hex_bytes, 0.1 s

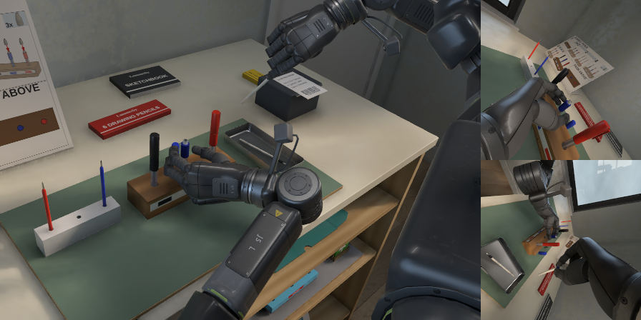R 106 367 767, -50 80 33, -57 -1 -82, 0, tips 15 39 124, 17 55 125, 7 44 66, -10 41 60, -21 40 54. L -38 484 650, -47 21 86, 87 0 48, 25, tips 15 -27 124, 24 -67 126, 7 -67 125, -10 -40 66, -21 -39 59. Base. Camera 1376, 7 60 80, 99 -12 0

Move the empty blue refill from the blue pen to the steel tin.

8CD7F087580D70A7FAFFF8008008008008008008008008008008008008008008008028047FD800800800BDF800800800800800800800800800800800800800800800800800800
